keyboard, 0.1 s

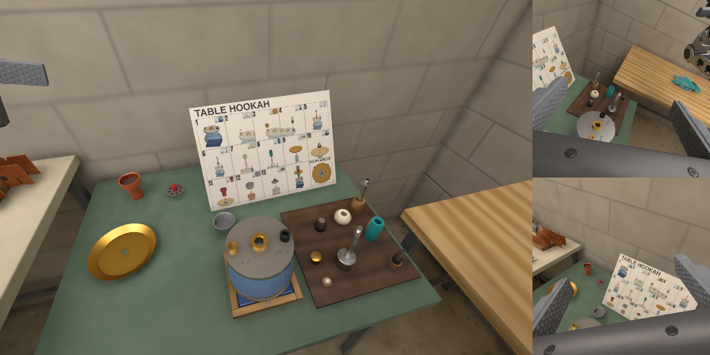R 150 -25 223, -70 25 68, 60 -32 73, 110. L -206 78 189, 88 25 41, 45 -14 -88, 110. Base. Head 0 43. Camera 558, 0 68 73, 100 0 0

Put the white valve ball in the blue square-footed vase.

R> a1 f21 w13 k2 e1 x40 L> a13 f18 w8 k1 q2 j4
